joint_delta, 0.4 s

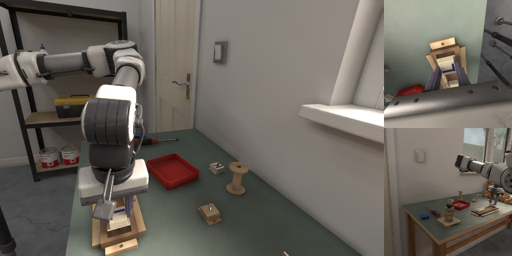R joints -1 101 101 108 79 90 -15, 534 -321 858, -1 25 -97, -100 0 1, 33. Torso joints 613. Base. Camera 527 -677 1170, 40 85 -34, 91 -41 5

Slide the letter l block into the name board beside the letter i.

R506486517495516488494490 B500500500
